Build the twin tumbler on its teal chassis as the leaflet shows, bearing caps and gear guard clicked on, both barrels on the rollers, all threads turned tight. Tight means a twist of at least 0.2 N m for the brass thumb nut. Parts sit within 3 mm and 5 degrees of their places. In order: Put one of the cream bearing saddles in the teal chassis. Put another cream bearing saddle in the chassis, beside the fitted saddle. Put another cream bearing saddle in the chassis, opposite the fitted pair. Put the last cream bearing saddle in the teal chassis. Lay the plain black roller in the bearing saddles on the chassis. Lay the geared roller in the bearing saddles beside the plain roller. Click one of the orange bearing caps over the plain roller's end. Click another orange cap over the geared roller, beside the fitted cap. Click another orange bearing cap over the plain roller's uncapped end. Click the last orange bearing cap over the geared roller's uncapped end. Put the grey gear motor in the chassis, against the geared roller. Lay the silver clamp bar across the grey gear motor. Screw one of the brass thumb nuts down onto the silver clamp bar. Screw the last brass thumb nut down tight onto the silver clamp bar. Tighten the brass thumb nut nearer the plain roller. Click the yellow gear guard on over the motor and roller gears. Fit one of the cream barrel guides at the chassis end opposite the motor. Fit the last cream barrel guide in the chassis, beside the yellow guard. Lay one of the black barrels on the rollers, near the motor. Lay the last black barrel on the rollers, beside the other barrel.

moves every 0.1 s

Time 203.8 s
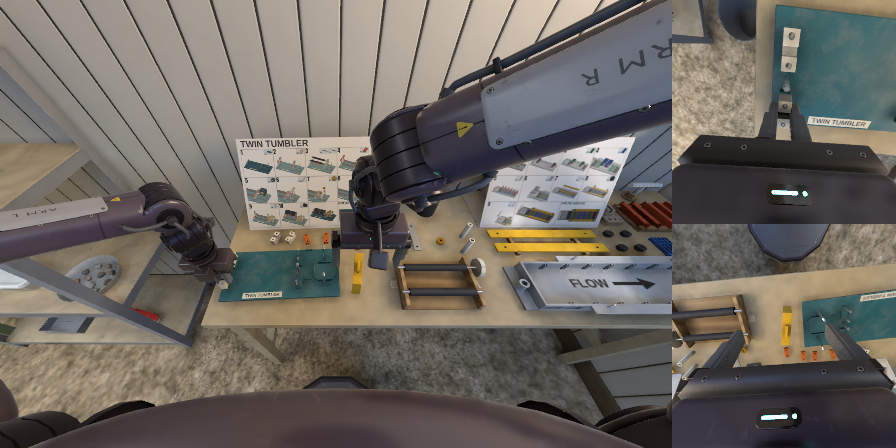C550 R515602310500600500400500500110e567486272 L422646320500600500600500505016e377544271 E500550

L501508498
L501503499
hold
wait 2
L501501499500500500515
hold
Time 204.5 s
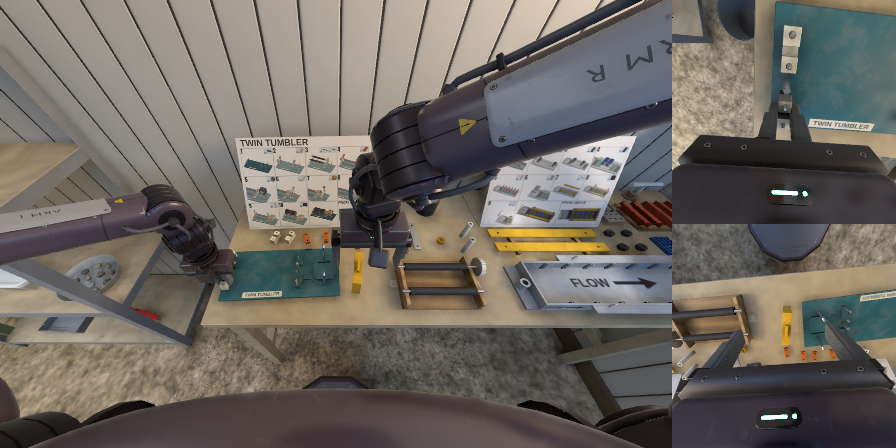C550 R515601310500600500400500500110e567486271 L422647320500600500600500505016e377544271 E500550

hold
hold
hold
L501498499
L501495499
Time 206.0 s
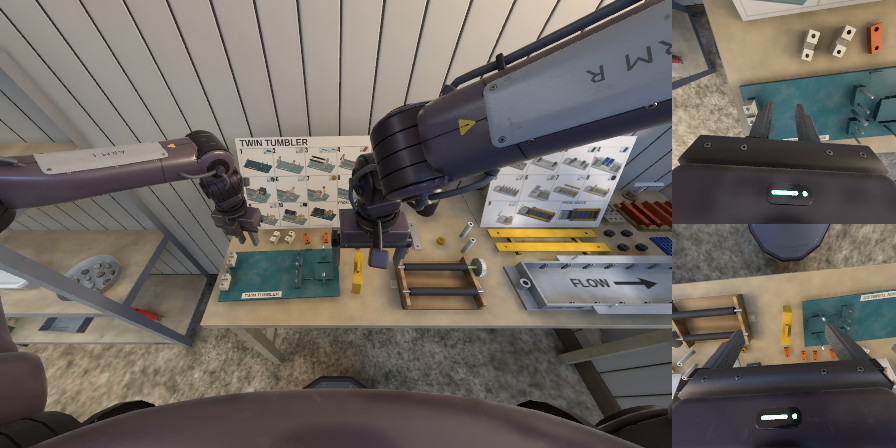C550 R515601310500600500400500500110e566486271 L438634347500600499598500481031e396538292 E500550

L526505538501510500500e542503529
L520511530501508500500
L513517520501505500500
L506518510501503500500
L502514503
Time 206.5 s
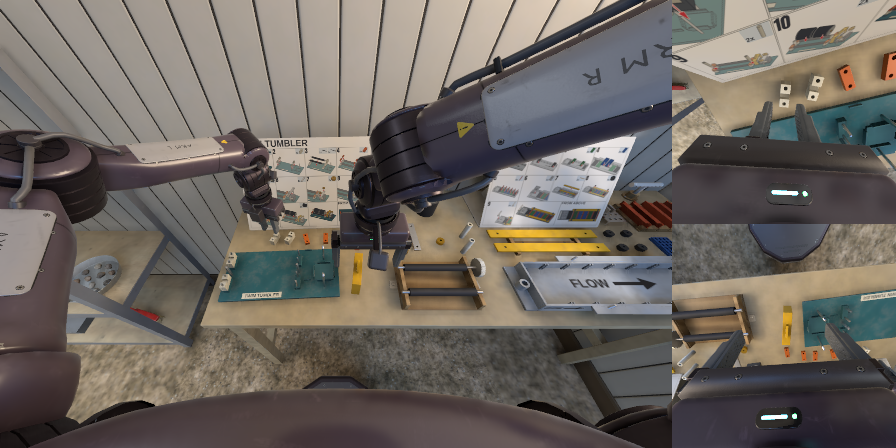C550 R514602310500600500400500500110e566486271 L447641362500600500595500468031e412542303 E500550

L500507500
L500502499
hold
hold
hold
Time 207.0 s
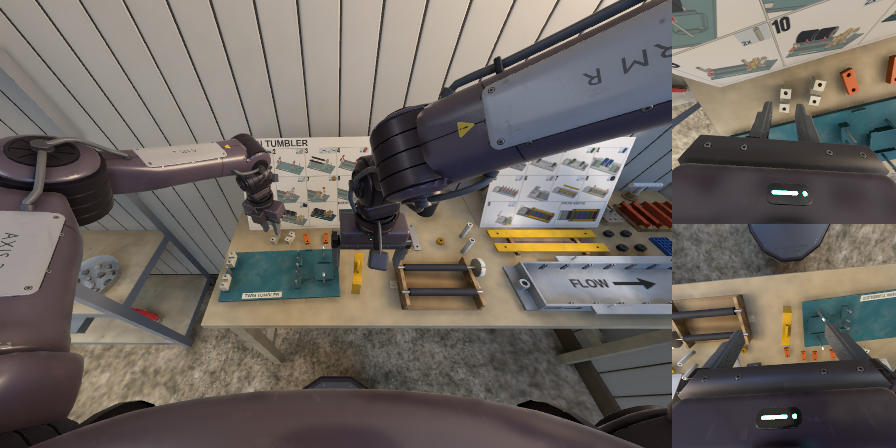C550 R515602310500600500400500500110e566486271 L447643363500600500595500468031e413544303 E500550

L501506499
L501513499499499500500
L501517498
L501518499
L501516499
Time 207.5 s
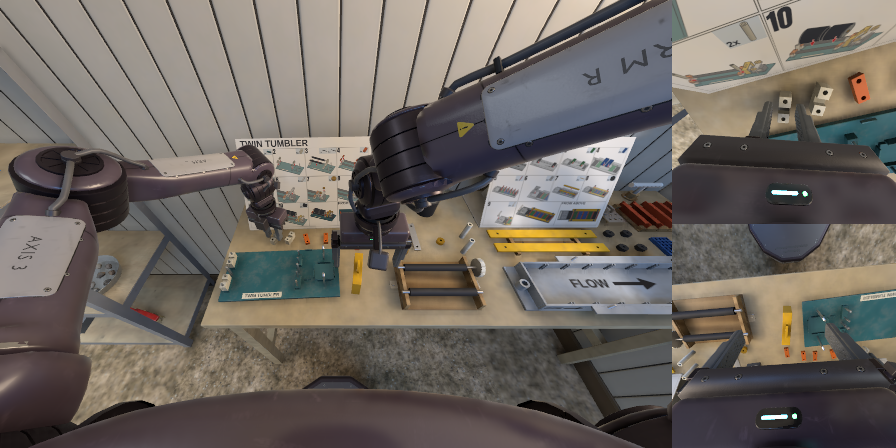C550 R515602310500600500400500500110e566486271 L448651363500600499595500469031e415548304 E500550

L501510499
L500504498
hold
hold
hold
L501499499501500500470
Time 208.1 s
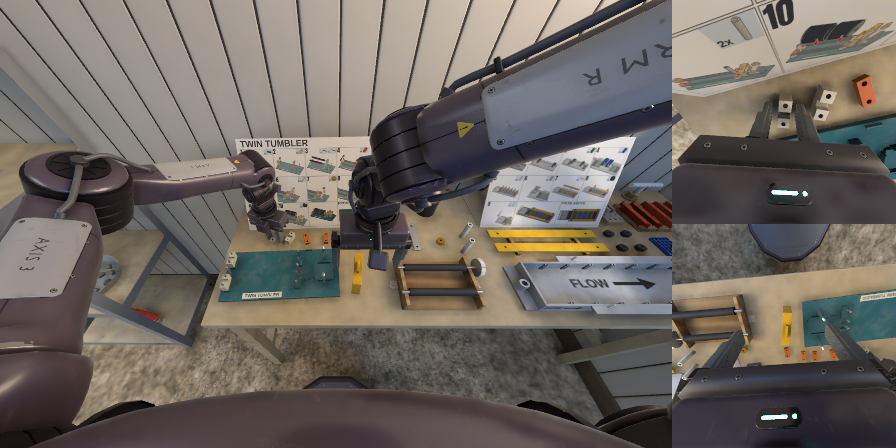C550 R515602310500600500400500500110e566486271 L448654363500600499595500469031e416550305 E500550

hold
hold
hold
hold
hold
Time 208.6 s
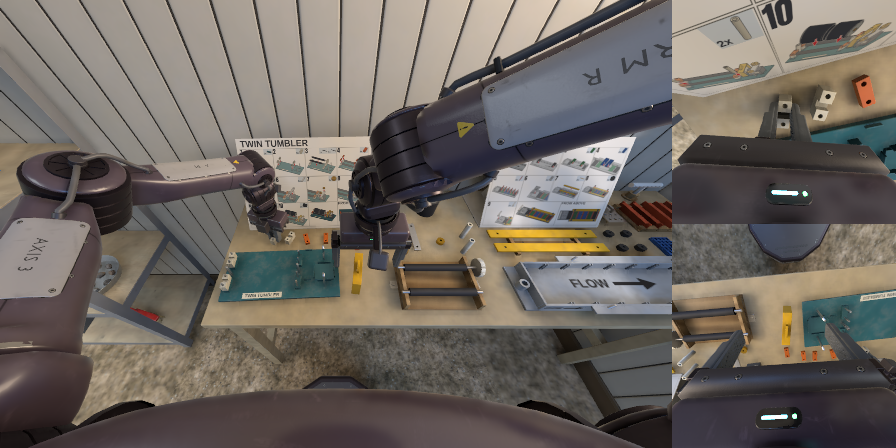C550 R515602310500600500400500500110e566486271 L448654363500600500595500469016e415550305 E500550

hold
hold
L500496499
L500491499
L501482497500499500500
L503472495
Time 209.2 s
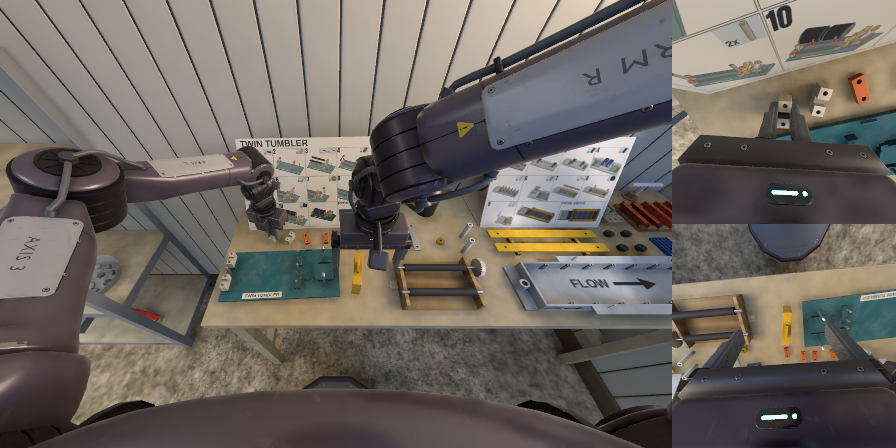C550 R515602310500600500400500500110e566486271 L448650362500600500595500470016e414547304 E500550

L506468489500498500500
L511470480499495500500
L517478470499493500500
L522487462500491500500e490493494
L525493458500489500500
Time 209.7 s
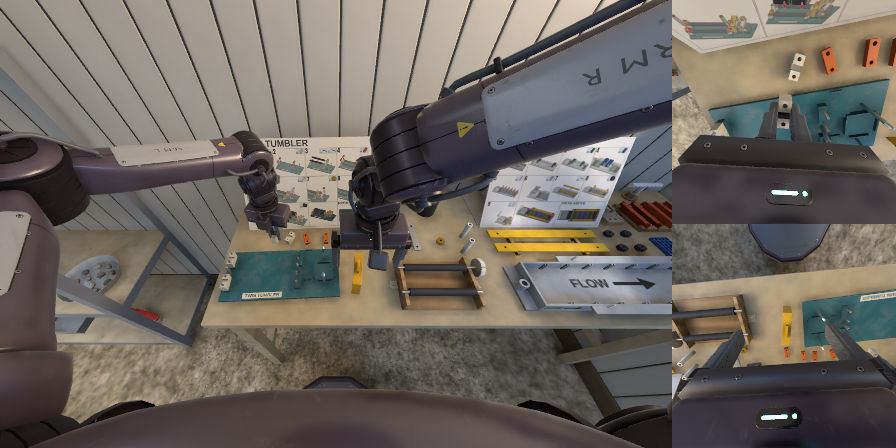C550 R515602310500600500400500500110e566486271 L455637350500600500598500480016e407540300 E500550

L526494457500489500500
L525496458500490500500e501492499
L523496461500490500500e503489500
L520496466499491500500
L516497472499493500500
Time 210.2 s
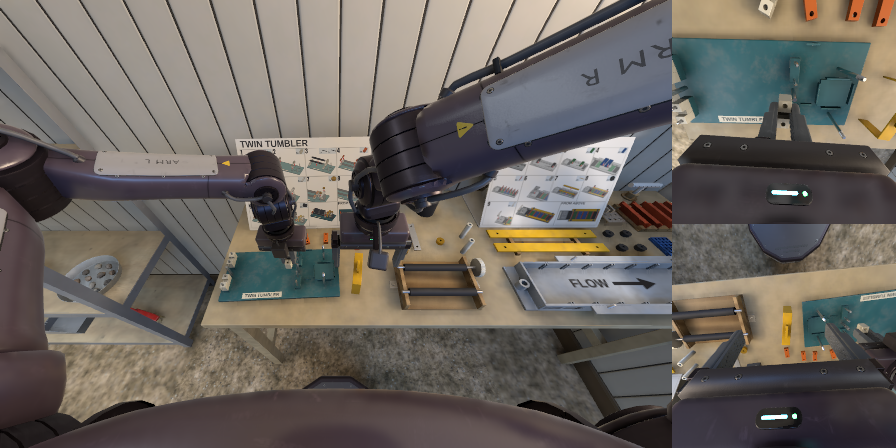C550 R514602310500600500400500500110e566486272 L468634329500600501600500500016e406538299 E500550

L511499479500495500500
L507499487500497500500
L505499493
hold
hold
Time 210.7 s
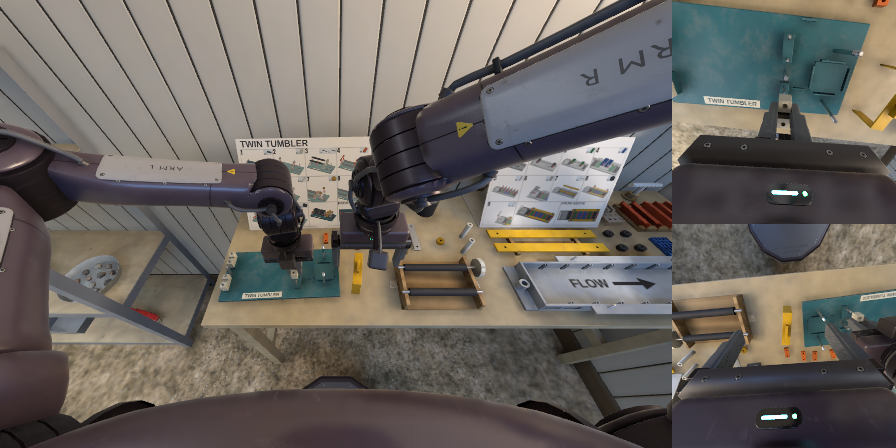C550 R514602310500600500400500500110e566486272 L472634322500600500600500505016e407538300 E500550

L500499499
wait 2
L500504499
L500509499
L500510499500500499500
L500509499
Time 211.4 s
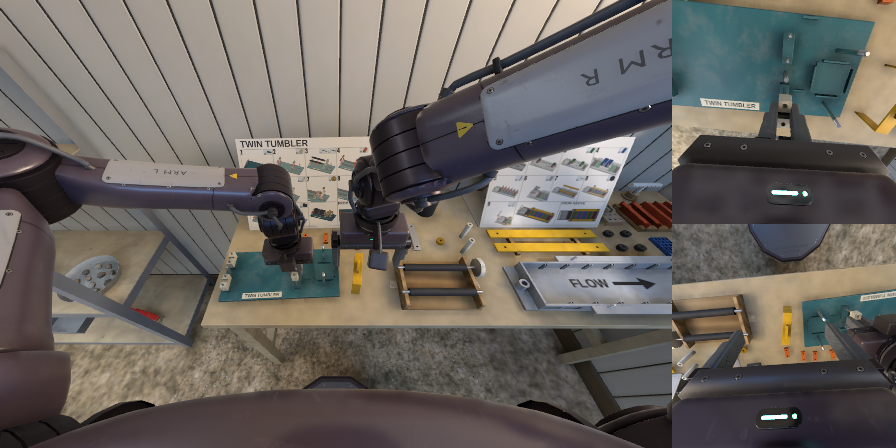C550 R514602310500600500400500500110e566486272 L471637322500600500600500505016e407540300 E500550

L500508499
L501507499
L501509499
L500512499
L500513499
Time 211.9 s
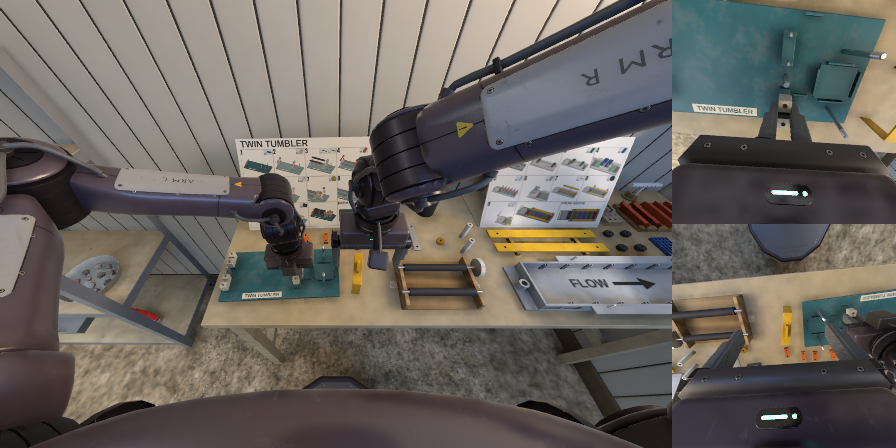C550 R514602310500600500400500500110e566486272 L471643322501600500600499505016e407543301 E500550

L500512499
L500509499
L501506499
hold
L500501498
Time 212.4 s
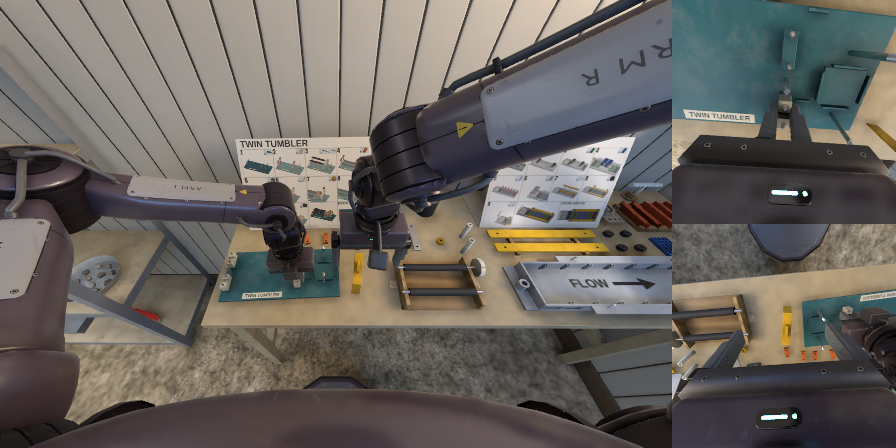C550 R515602310500600500400500500110e566486272 L471648323501600500600499505016e408546302 E500550

hold
hold
L500501498500500500515
hold
hold
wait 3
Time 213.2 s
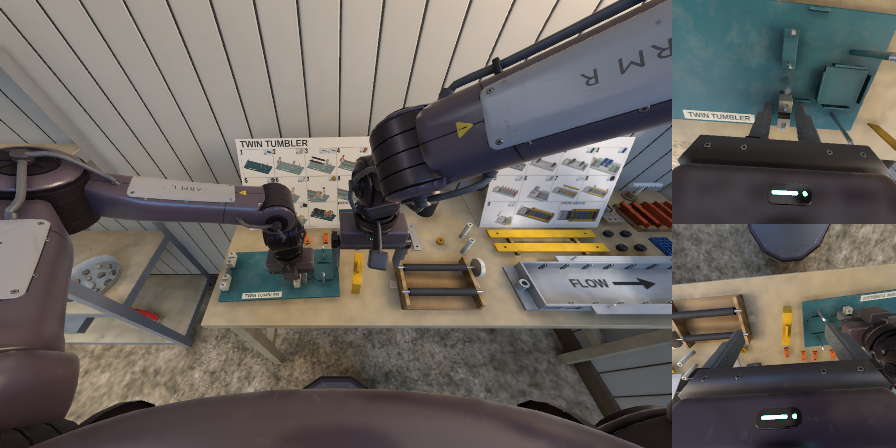C550 R515602310500600500400500500110e566486272 L471648322501600500600499505031e408546301 E500550

L501495499
L500489500
L499480503500501500500
L497471510500503500500e499481497
L494471521500507500500
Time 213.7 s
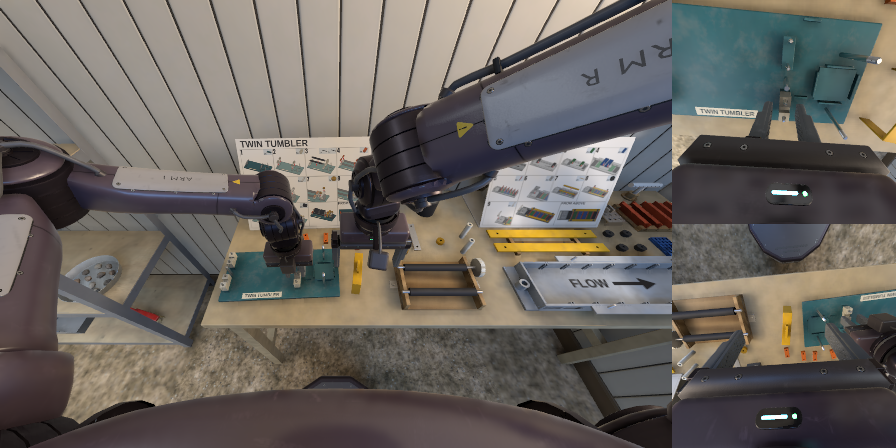C550 R515602310500600500400500500110e566486272 L471640325501600500600499502031e407541300 E500550

L490480534500511501500
L488490545500515501500
L486496551500516500500
L486500551500516500500
L486504548500516500500
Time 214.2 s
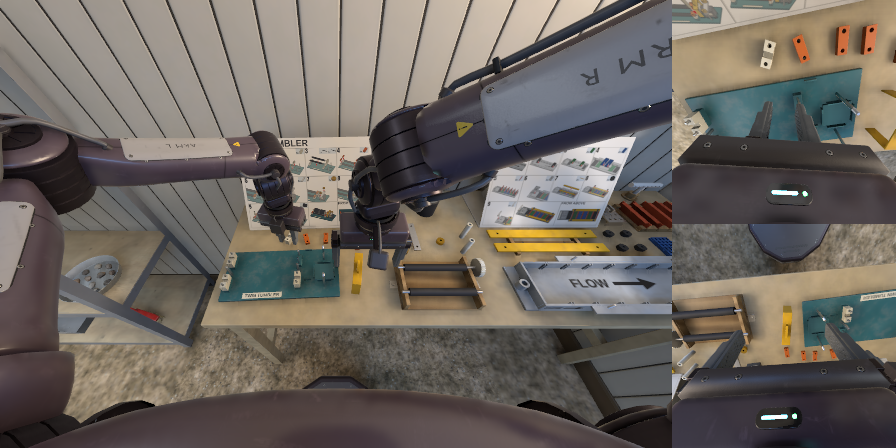C550 R515602310500600500400500500110e566486271 L464634349500600500597499476031e413537302 E500550

L489510538501513500500
L493517525501509500500
L496519514501506500500
L498515505
L500508500
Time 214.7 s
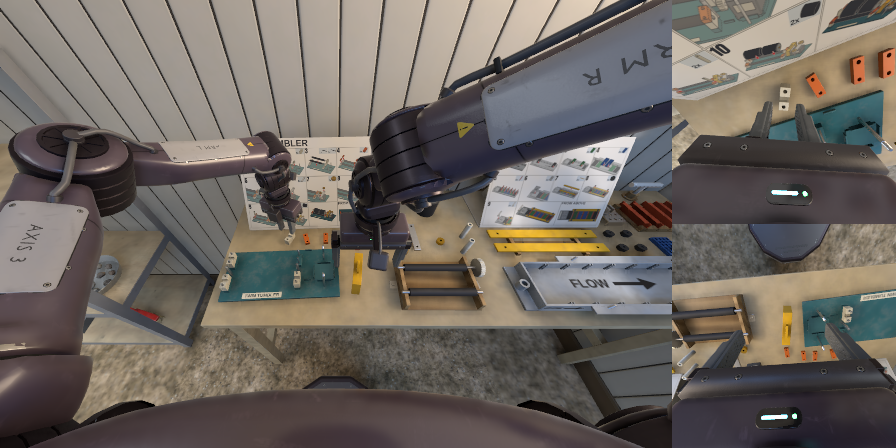C550 R514602310500600500400500500110e566486271 L460642363501600500592499460031e421542306 E500550

hold
hold
L500499499
hold
hold
L501506499
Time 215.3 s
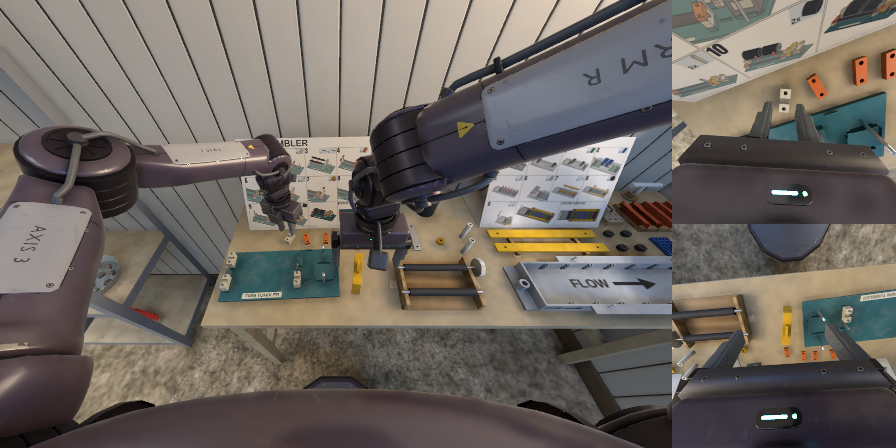C550 R515602310500600500400500500110e566486271 L460644363501600500592499461031e421543306 E500550

L501513499500499501500
L501518499
L500519498500499500500
L500516498
L500511499
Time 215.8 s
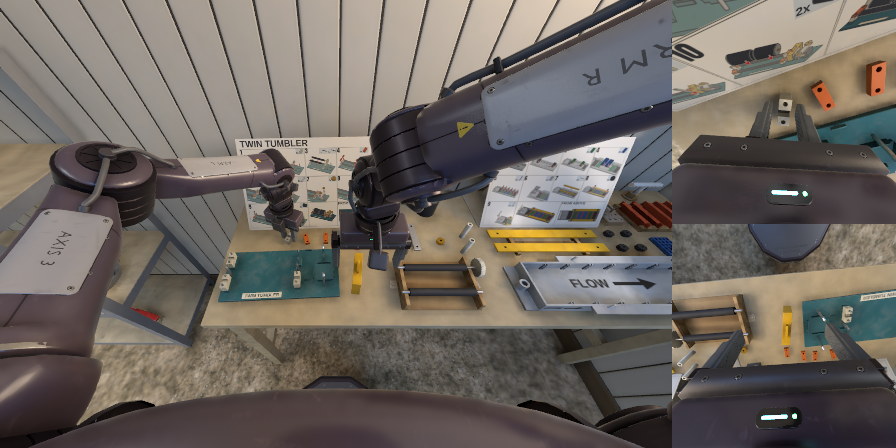C550 R515602310500600500400500500110e566486271 L460653363500600500592500462031e423548307 E500550

hold
L500500498
L501499498
hold
L500499499500500500470
L500499499
hold
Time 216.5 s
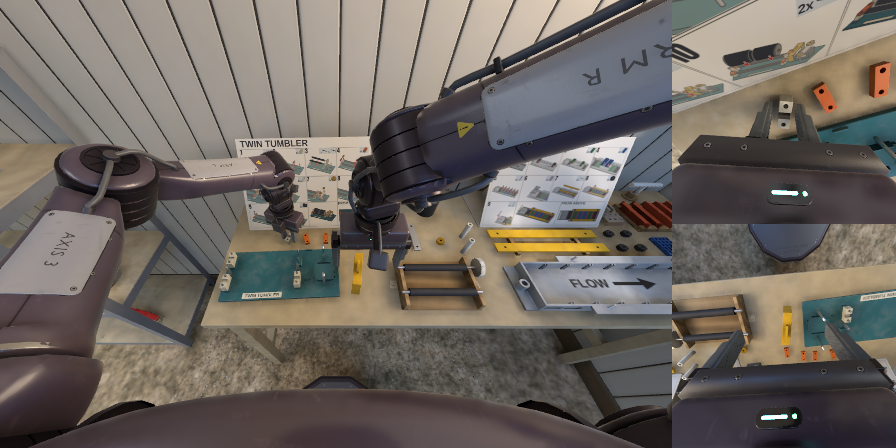C550 R515602310500600500400500500110e566486271 L460654363500600500592500462031e424549307 E500550

hold
hold
hold
L500498499
L500494499
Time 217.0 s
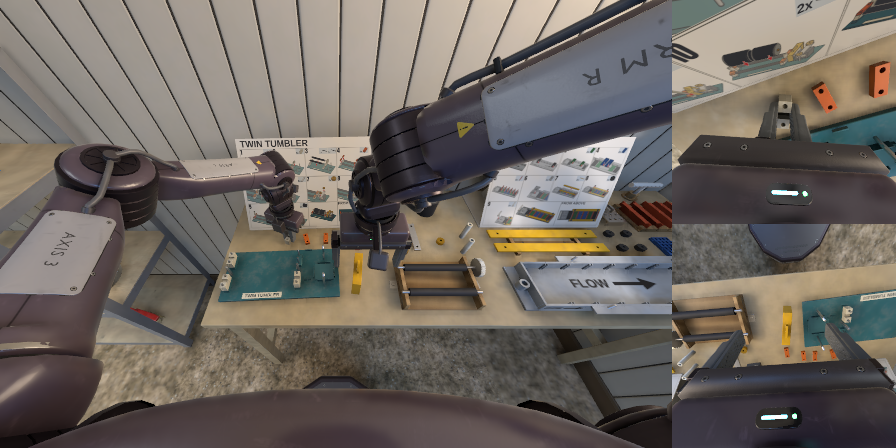C550 R515602310500600500400500500110e566486271 L460654363500600500592500462016e424549307 E500550

L500487498e502490500
L501476496500499500500e500484499
L503467493500497500500e495482497
L507467484500492500500e490484495
L512472474500487500500
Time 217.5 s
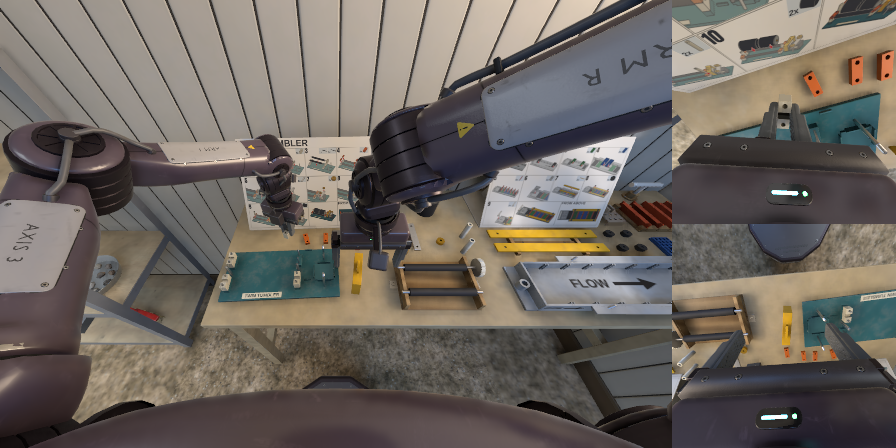C550 R515602309500600500400500500110e566486271 L462641359500600500595500468016e419540305 E500550

L515480467500483500500
L516489464499480500500
L515493468499482500500
L512495474500486500500
L508497482500491500500
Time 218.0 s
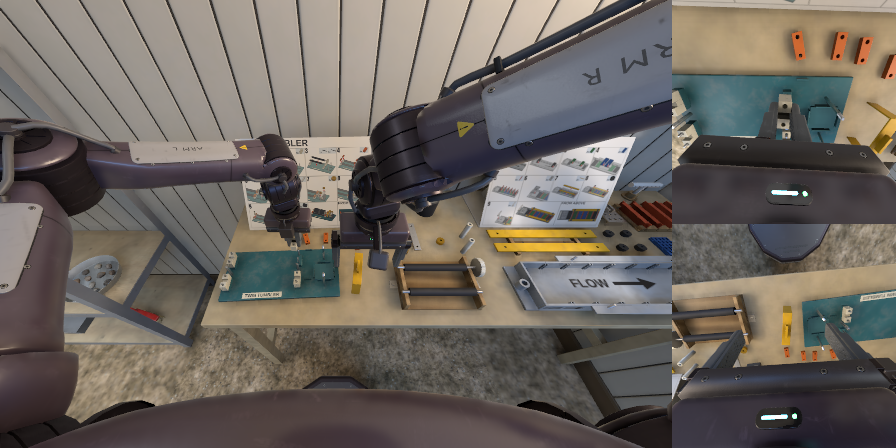C550 R514602310500600500400500500110e566486271 L469634343500600501600500500016e412539303 E500550

L505499489499495500500
L503499494
hold
hold
hold
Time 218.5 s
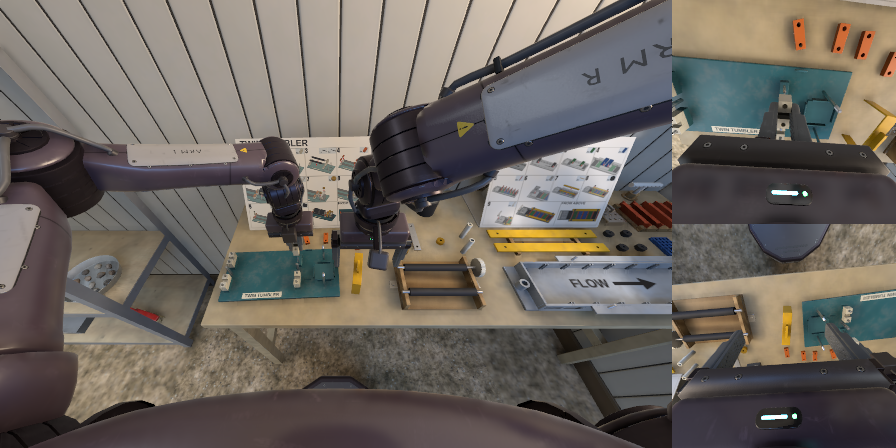C550 R515602310500600500400500500110e566486271 L471634340500600500600500504016e412539302 E500550

L500504500501500500500
L500509500
L500510499
L500509499501500501500
L501508499
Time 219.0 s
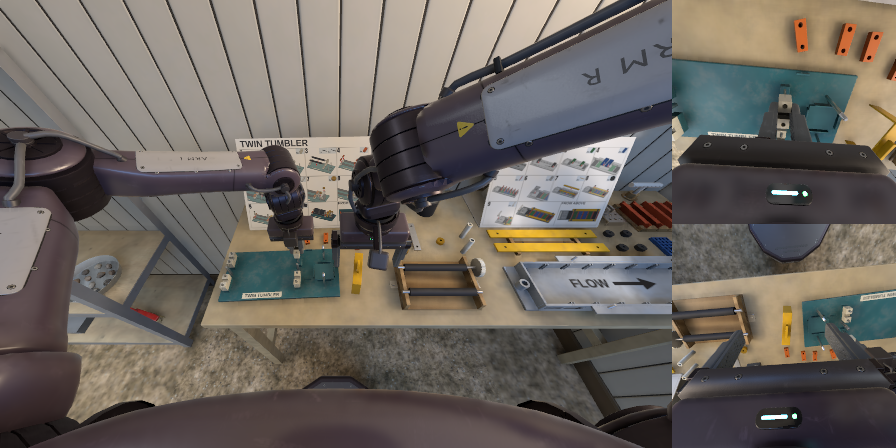C550 R515602310500600500400500500110e566486271 L471639340500600501600500504016e413541303 E500550

L501507499
L500509499
L500511499
L500513499
L500513499
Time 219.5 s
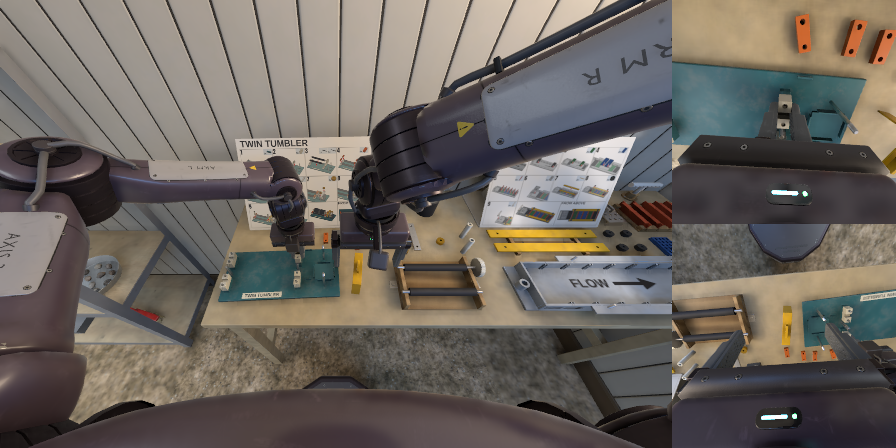C550 R515602310500600500400500500110e566486271 L470645340499600501600501504016e414544304 E500550

L500509499
L500505499
L500503499
hold
hold
R500500499500500500460 L500500499500500500515
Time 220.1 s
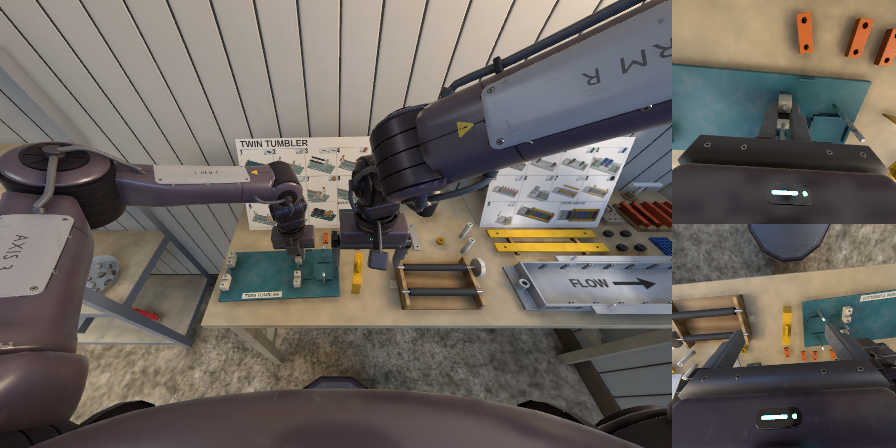C550 R514602310500600500400500500110e566486272 L470647341500600501600500504016e414546304 E500550

R500500499500500500460
R500499499500500500460
hold
R501499499500500500460
R501499499500500500460
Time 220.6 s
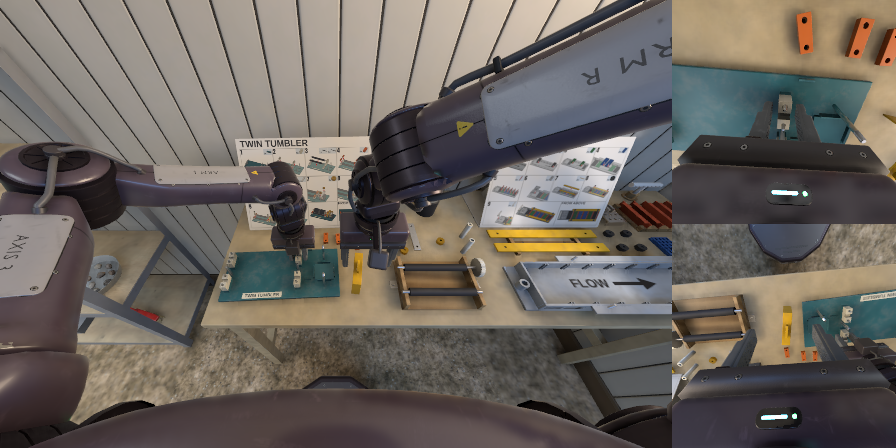C550 R515602310500600499400500500070e566486271 L470648340500600501600500504031e414546304 E500550

R500500499500500500462
hold
hold
hold
hold
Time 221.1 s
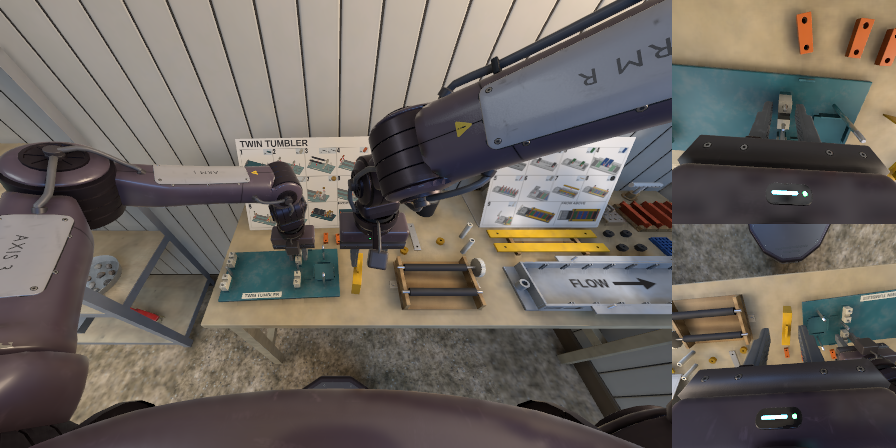C550 R514602310500600499400500500038e566486272 L470648341500600501600500504031e414546304 E500550

R501499498
L501498499
R505502499500504500500e507505507 L501494499
R511507500500509500500e516511514 L500487499
R520514500500517500500e526518519 L498476498
R530520501501525500500e531522518 L494468497
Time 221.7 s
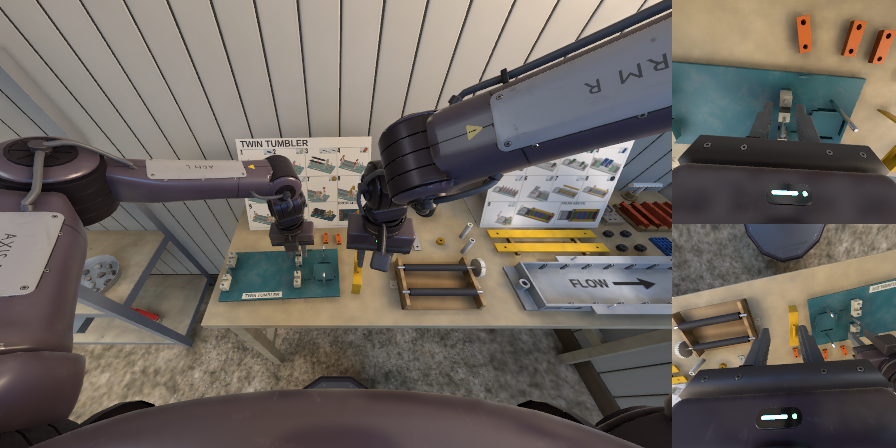C550 R519605310500600499401500515038e573491276 L470642340500600501600500504031e413543303 E500550

R537524501501531500500e540530518 L483467495
R540526501500535500500e549542518 L472470492e478477484
R541528501500536500500e553551513 L463478489e474477479
R542528501500537500500e551555505 L456485488499500500500e469486476
R542528502500536500500e547556497 L455489488e469495475
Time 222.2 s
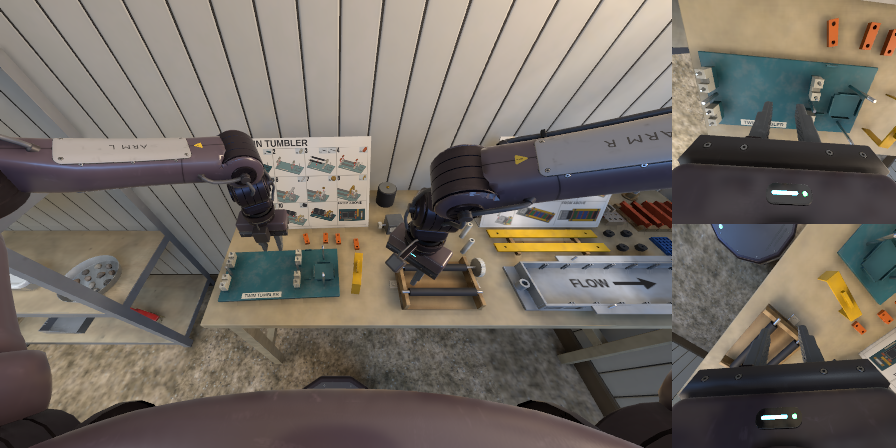C550 R541620311499600499431500573038e600514282 L453628336500600501600500504031e398532293 E500550

R541528502500536499500e540549490 L457491488e473498476
R539526501500534499500e529536486 L465493490
R536523501501531499500e523530484 L474494492
R530520501501526499500e516524487 L482495495
R523515501500520500500 L490497497
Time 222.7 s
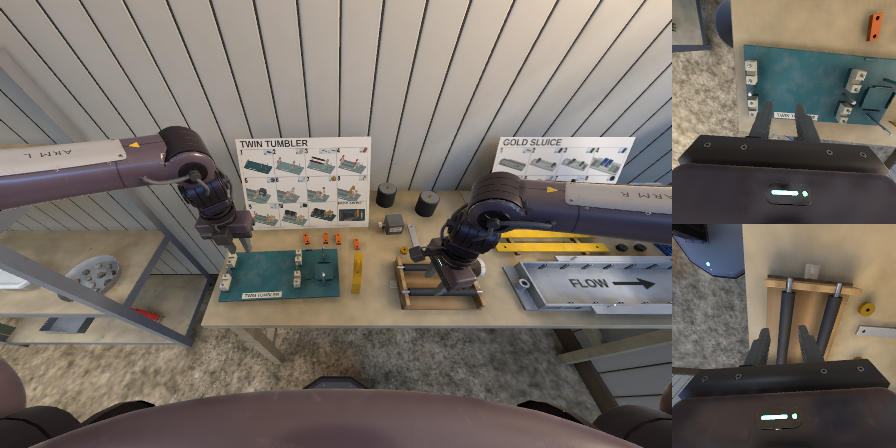C550 R562634313500600500486500599038e617535274 L436624332500600500600500504031e387532282 E500550

R515509501500513500500 L495499498
R508505500501507500500
R503502499501503500500e501505499
R501500499e500505501 L500499499
hold
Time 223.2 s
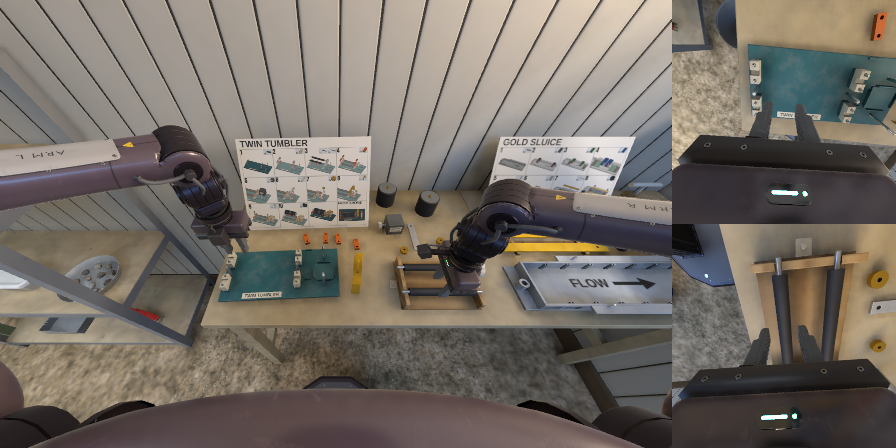C550 R566638313499600500500500600038e620539271 L435624332500600500600500504031e386532281 E500550

hold
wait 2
R499499498 L499500499
R499498498
hold
L499499499
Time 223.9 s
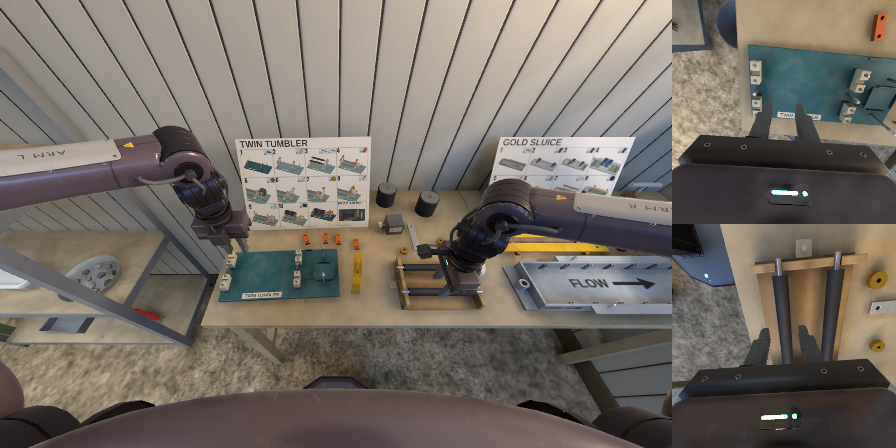C550 R566637313499600500500500600038e620539271 L434624332500600500600500504031e386532281 E500550

hold
hold
R500504499
R499509499
R499513499500500499500
